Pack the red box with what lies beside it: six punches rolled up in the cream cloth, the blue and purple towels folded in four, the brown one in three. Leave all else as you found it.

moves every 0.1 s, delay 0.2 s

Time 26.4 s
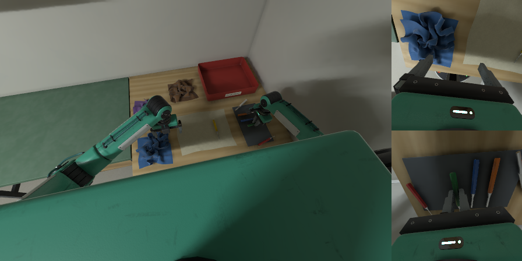C563 R587699366500600500467500594012e622626281 L466673336500600500598500522110e398631274 E488562

R484488499500515500500e487510500
R481490498500516500500
R480492498500516500500
R479492498500516500500
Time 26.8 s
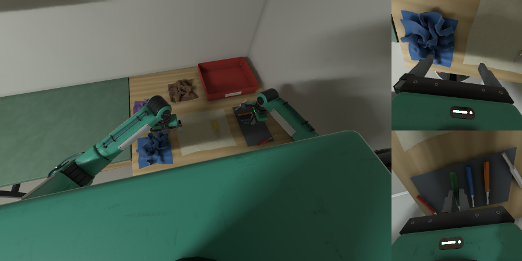C563 R580694365500600500488500599012e618629281 L466673336500600500598500522110e398631274 E488562

R478493498500517500500
R477494498500517500500
R476495499500518500500
R476496499500518500500
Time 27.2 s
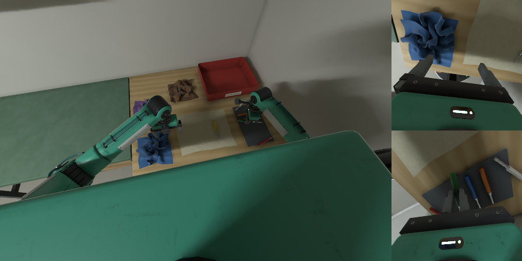C563 R571692365500600500513500599012e612633281 L466673336500600500598500522110e398631274 E488562

R475497499500518500500
R475498498500518500500
R475499498500519499500
R475500498501519500500
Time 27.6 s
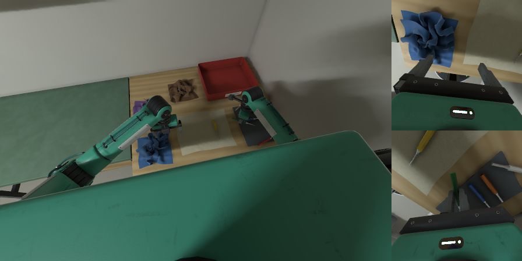C563 R561691365500600500538500592012e603638281 L466673336500600500598500522110e398631274 E488562

R475501498501518500500
R476501498500518500500
R476502498500519500500e470510500
R477503499500518500500e470509499
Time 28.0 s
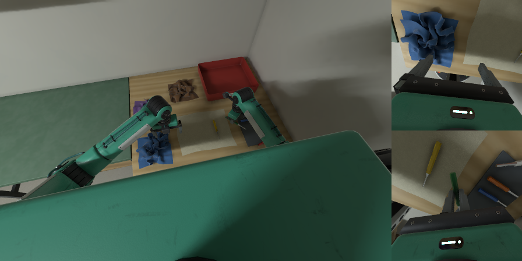C563 R551692364500600500562500578012e593643281 L466673336500600500598500522110e398631274 E488562

R477504498500518500500
R478504499500517500500
R478505498500517500500
R479506498501517500500
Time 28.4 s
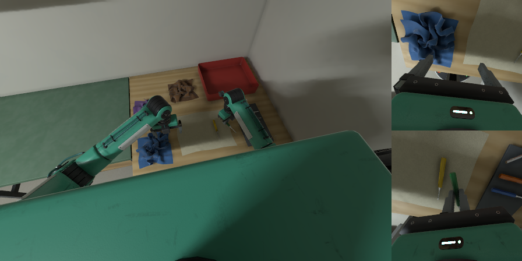C563 R541693364500600500581500558012e581647280 L466673336500600500598500522110e398631274 E488562

R481507498501516500500
R482508498500515500500
R483508499500514500500
R485509499500511500500
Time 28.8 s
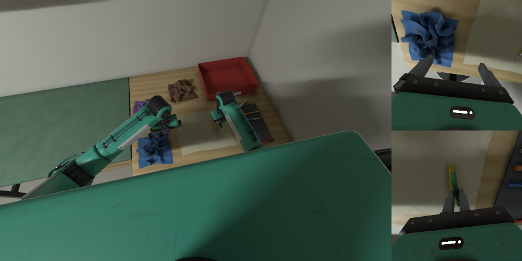C563 R534696364500600500592500539012e571649279 L466673336500600500598500522110e398631274 E488562

R487510499500508500500
R489511499500504500500
R491510499
R493510499
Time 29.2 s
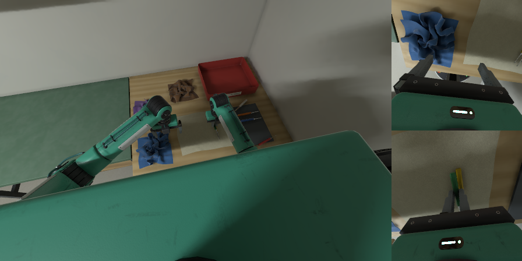C563 R527701364500600500597500522012e564650279 L467673336500600500598500522110e398631274 E488562

R495510499
R497509499
R499507499
R500504499
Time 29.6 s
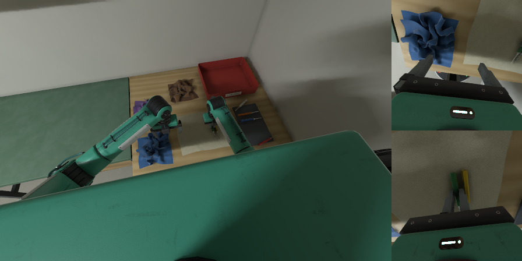C563 R524706364500600500597500522012e561650279 L467673336500600500598500522110e398631274 E488562

hold
hold
R500500499500501500510
R500500499500501500505
R500499499500500500500
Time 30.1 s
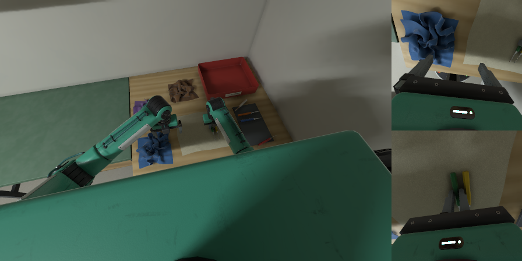C563 R524708364500600500597500522012e561650279 L466673336500600500598500522110e398631274 E488562

hold
hold
hold
hold
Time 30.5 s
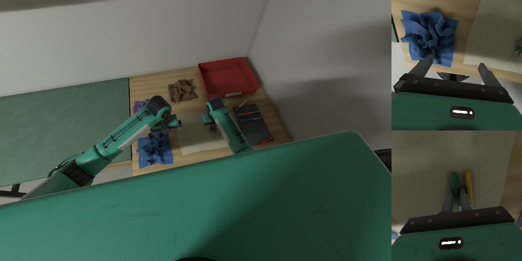C563 R523708364500600500598500522017e561650279 L466673336500600500598500522110e398631274 E488562

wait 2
R501495499
R501490499
R502486499
R504485498
R507485497
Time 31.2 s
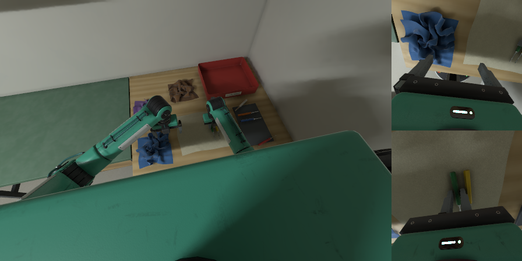C563 R524706364500600500598500522017e561650278 L466673336500600500598500522110e398631274 E488562

R509485496500499500500
R512485495500496500500
R514485494500492500500
R517486494500488500500
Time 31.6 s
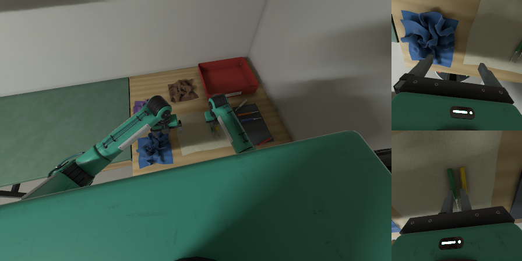C563 R526700363500600500597500522017e563650278 L467673336501600500598500522110e398631274 E488562

R519487493500485500504
R522488493500484500500
R523489492500483500507
R523491492500482500500
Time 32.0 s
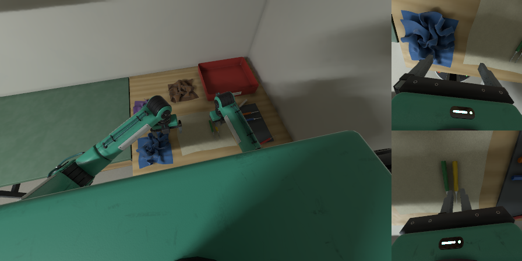C563 R533694361500600500593500538018e571650276 L466673336501600500598500522110e398631274 E488562

R524492491500481500504
R526493491499481500500
R526494491499481500504
R527495491500481500500
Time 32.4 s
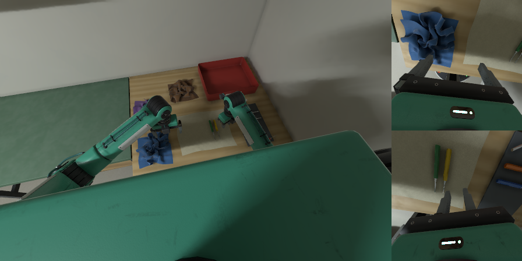C563 R543690358500600501579500561029e584648275 L466673336500600500598500522110e398631274 E488562

R527496490500481500500
R527496491500481500500
R528497491500480500500
R528498490500480500500
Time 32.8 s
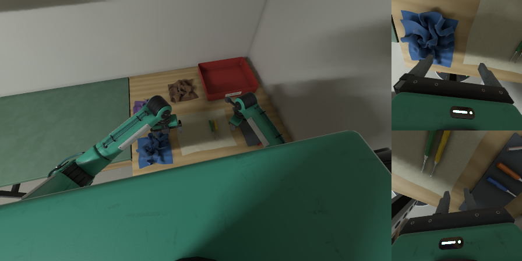C563 R555688354500600500559500581033e598643272 L466673336500600500598500522110e398631274 E488562

R527499490500481500503
R527500491500481500500
R527500491500481500500
R527500491500481500500e524483493
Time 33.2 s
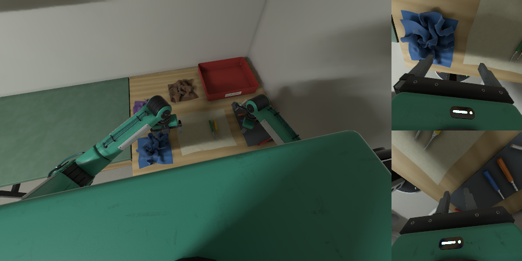C563 R567688350500600500533500594036e612637269 L466673336500600500598500522110e398631274 E488562

R526501491500481500500
R524502491500482500500
R524503491500483499500
R523504492500483499500
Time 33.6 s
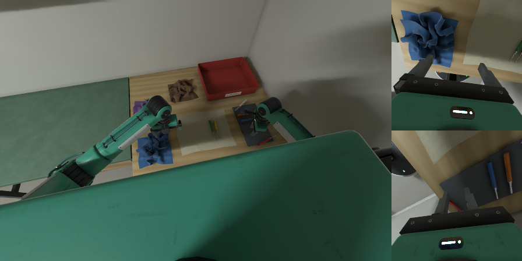C563 R578689347500600500505500600036e623629266 L466673337500600500598500522110e398631274 E488562

R521504492500484500500
R520504492500485500500
R519505493500485500500
R517506494500486500500
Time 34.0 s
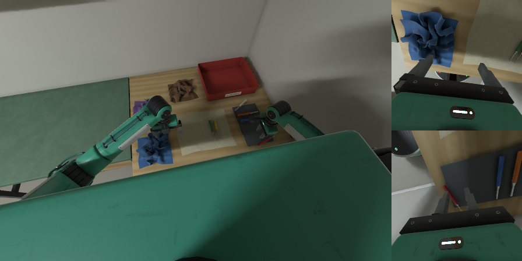C563 R588691344500600500480500598036e632621264 L466673337500600500598500522110e398631274 E488562

R515506494500488500500
R513507494500490500500
R511508495500491500500
R508509496
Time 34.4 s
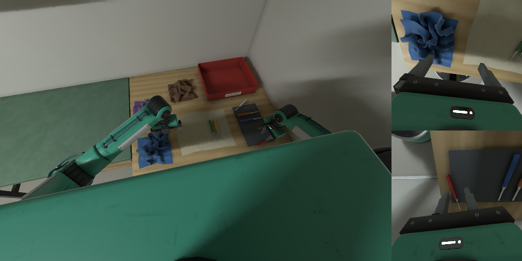C563 R596694342500600500460500592036e637615262 L466673337500600500598500522110e398631274 E488562

R505508498501498500500
Re497505498
R500501499
R499499499
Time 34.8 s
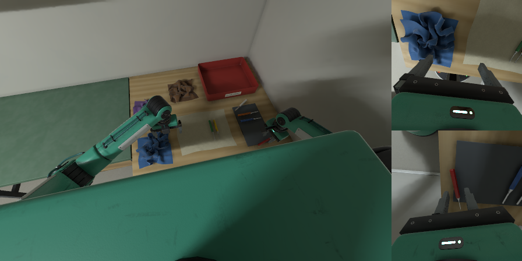C563 R599698340500600500452500588036e639614261 L466673337500600500598500522110e398631274 E488562

hold
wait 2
R499503499
R499508498
R499512498500501500500
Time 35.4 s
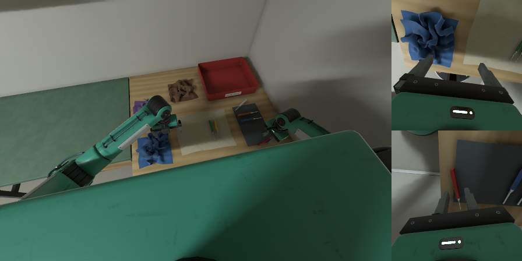C563 R600698340500600500452500588036e638614261 L466673337500600500598500522110e398631274 E488562

R499513498
R499512498
R500510497
R500505498
